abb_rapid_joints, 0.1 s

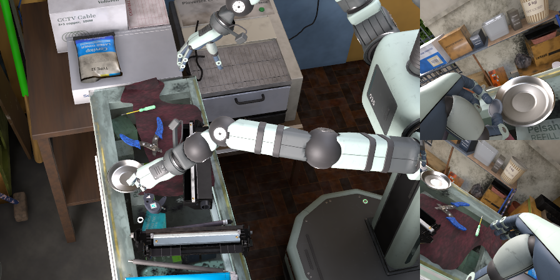R joints 145 37 53 99 56 -11 -13, 559 -188 158, 4 25 -97, 99 -16 0, 81, tips 13 -11 103, 17 89 104, 3 89 106, -10 90 103. L joints 107 -2 54 36 42 -6 -9, 758 55 50, 24 -33 -91, -92 -37 -11, 10, tips 15 -23 90, 14 -55 92, 6 -37 54, -8 -35 49. Torso joints 705. Camera 829 1008 1500, -15 -58 -80, -98 21 2
T_ROB_R: MoveAbsJ [144.6,37.4,53.3,99.4,56.4,-10.8,-13.1], vmax, fine, tool0;
T_ROB_R: g_MoveTo 80.6;
T_ROB_R: Set_thumb [12.7,-10.7,103.2];
T_ROB_R: Set_index [17.3,89.4,103.9];
T_ROB_R: Set_middle [3.4,89.3,105.6];
T_ROB_R: Set_ring [-10.2,90.3,102.6];
T_ROB_L: MoveAbsJ [106.8,-1.8,53.7,36.3,42.3,-6.2,-9.4], vmax, fine, tool0;
T_ROB_L: g_MoveTo 10.5;
T_ROB_L: Set_thumb [14.8,-22.8,90.4];
T_ROB_L: Set_index [14.4,-54.7,92.2];
T_ROB_L: Set_middle [5.7,-37.1,54.2];
T_ROB_L: Set_ring [-8.1,-35.1,48.7];
Set_torso [704.7];

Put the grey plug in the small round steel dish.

T_ROB_R: Set_thumb [13.0,-10.7,102.7];
T_ROB_R: Set_index [17.2,89.0,104.7];
T_ROB_R: Set_middle [3.7,90.0,105.8];
T_ROB_R: Set_ring [-10.1,90.2,102.6];
T_ROB_L: MoveAbsJ [104.9,-3.6,55.5,33.1,43.8,-3.1,-3.1], vmax, fine, tool0;
T_ROB_L: g_MoveTo 0.0;
T_ROB_L: Set_thumb [15.0,-26.2,88.7];
T_ROB_L: Set_index [14.9,-49.4,90.1];
T_ROB_L: Set_middle [5.7,-37.1,54.1];
T_ROB_L: Set_ring [-8.0,-35.1,48.6];
